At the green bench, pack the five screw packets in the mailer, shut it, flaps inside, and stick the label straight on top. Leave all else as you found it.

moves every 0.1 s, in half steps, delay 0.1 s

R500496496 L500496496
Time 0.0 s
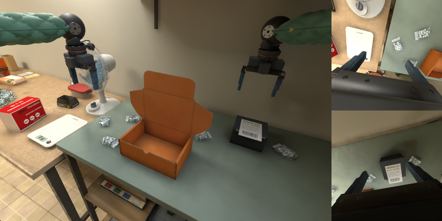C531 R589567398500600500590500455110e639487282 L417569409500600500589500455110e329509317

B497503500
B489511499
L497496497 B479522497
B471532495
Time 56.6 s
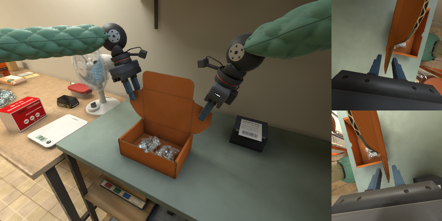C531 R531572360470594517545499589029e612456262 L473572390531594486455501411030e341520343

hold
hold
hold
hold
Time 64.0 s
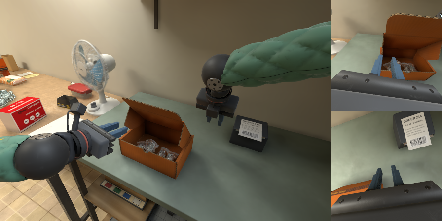C531 R543582368518592534587501451027e609475264 L467578353548531582583515446024e317554287

R436514541466498517540e425526575 L508464480504522533500
R419516534466498517540e415534576 L508462480502522535500
R411518531466498519540e409546572 L508466482502520533500
R412522528466498519527e404554568 L512466485504520533500
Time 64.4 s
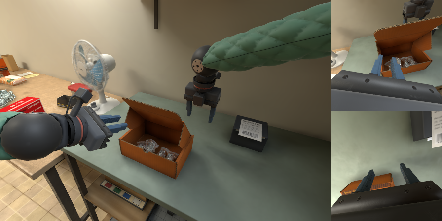C531 R529586379503600506588500452094e591481282 L469570349552543574565537433024e315542303

R415524523468498516500 L514468486504522533500
R421534510468498516500 L516468486502522533516
R432544489468498518500 L517470487502520533500
R441552473468498518500 L519470489504520535500
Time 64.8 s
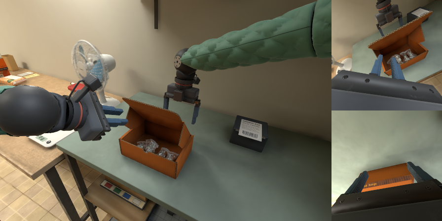C531 R513592384492598484588500453110e577489290 L471565347551552568546551427024e318538311

R468534476480498510500 L520472490504520535500
L521472492504520533500
R503496497 L523474494502520533500
L525476493502522533500e551480556
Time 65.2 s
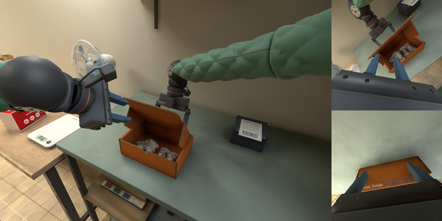C531 R505599380485594469589500454110e568498293 L475559346547562563521561424040e325534322

L528476496502522533500e556480558
L527480498504520533500e558482553
L528478500504520533500
L530476500504520535500
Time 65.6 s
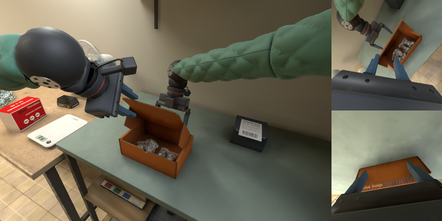C531 R505600380485594469589500454110e568498293 L480555345539572557493565424040e336531333

L529476498502520535500
L527478498503518531500
L518486497501512519500
hold
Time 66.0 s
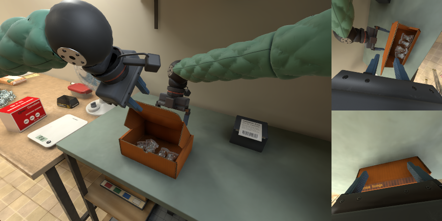C531 R505600380485594470589500454110e568498293 L486551346529579554467562428040e350528343

L499496496501500502500
hold
hold
R499496492 L508518505505500496500
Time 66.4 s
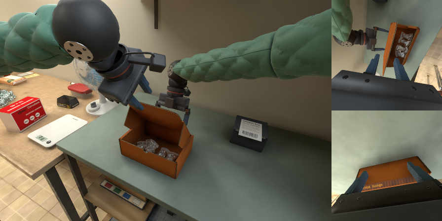C531 R505600380485594470589500454110e568498293 L487550346528580554463560429040e352527344

R498498488 L514536514511498494500
R497498486501500502500 L513538519509498497500
R495496487e491502503 L513530519
R497496491 L513528519
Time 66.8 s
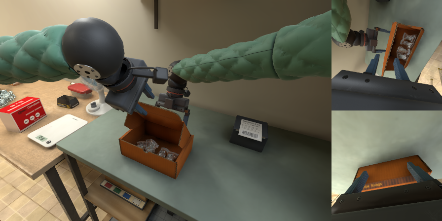C531 R504600379484594470589500454110e569498292 L489557349529576558466565432040e351530342

R498496494 L511526517
L506514511
hold
hold
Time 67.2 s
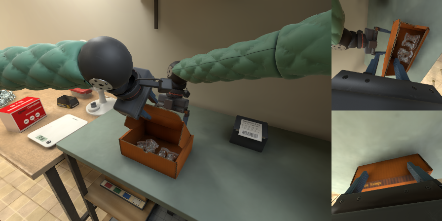C531 R503600378484594470589500454110e570497292 L491562353529576558466565432040e352531341

L501498497500500500460
R501496497 L501498497
hold
hold
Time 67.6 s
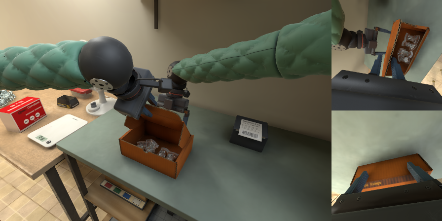C531 R503600378484594470589500454110e570497292 L491562353529576558466565432015e352531341

hold
hold
L500500496514500493500
L500502494527500486500
